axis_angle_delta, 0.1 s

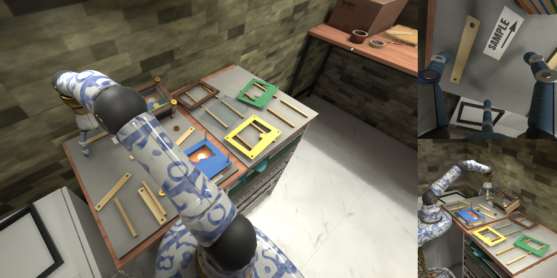R 649 106 61, 1 0 -100, -100 6 -1, 141, tips 0 -78 147, 67 39 147, -68 39 147. Base. Camera 0 103 663, 50 -40 -77, -63 -78 0

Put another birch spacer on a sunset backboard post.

position: 0.3 -0.1 0.7; rotation: 0.00 0.00 -1.00 9.5; gripper: 12.0; thumb: 0.0 1.0 0.0; index: -1.0 -0.6 0.0; middle: 1.0 -0.6 0.0
base: 0.0 0.0 0.0
